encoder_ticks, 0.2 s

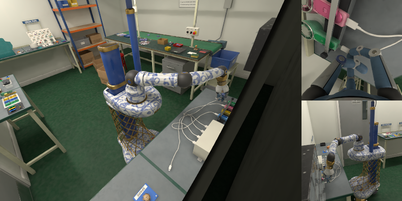R joints -18 84 77 60 88 -74 84, 540 465 50, 25 9 -96, -97 9 -24, 12, tips 0 29 103, 7 -2 136, -7 -1 135. Torso joints 521. Base. Camera 724 -497 759, -56 54 -63, 73 68 -7
1841,3003,2927,2729,3054,1204,3003,12,0,29,103,7,-2,136,-7,-1,135,521,0,0,2048

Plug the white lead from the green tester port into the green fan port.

1837,3004,2927,2714,3056,1204,2993,14,0,29,103,-7,-2,128,8,-3,125,521,0,0,2048
